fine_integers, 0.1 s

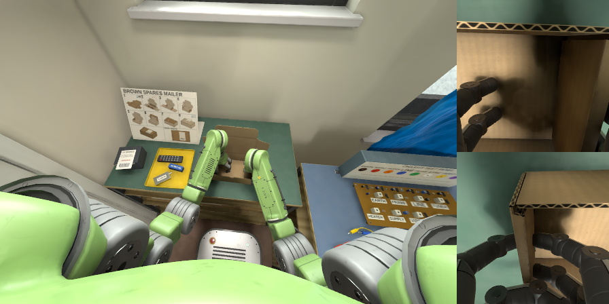R 471 -86 48, 34 -7 -94, 4 100 -6, 4, tips 18 -14 142, 18 6 140, -18 5 138, -18 21 95. L 476 95 17, 0 1 -100, 2 100 1, 74, tips 18 45 147, 18 -45 146, -18 -43 146, -18 45 146. Base. Head 6 57. Camera 99 8 769, 54 5 -84, 10 -99 0
47122,-8641,4785,412,27875,-869,395,1838,-1416,14173,1842,579,13988,-1842,510,13818,-1842,2091,9508,47607,9541,1734,361,31367,133,7393,1830,4537,14657,1842,-4455,14585,-1842,-4283,14601,-1842,4529,14644,0,0,0,1003,9984

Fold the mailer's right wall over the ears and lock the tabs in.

47159,-8632,4455,654,27879,-916,0,1838,-357,13716,1842,-439,13432,-1842,-813,13016,-1842,2100,9815,47435,9742,826,304,31436,609,7168,1832,4395,14655,1842,-4373,14675,-1842,-4343,14705,-1842,4304,14642,-2,-6,-4,990,9982
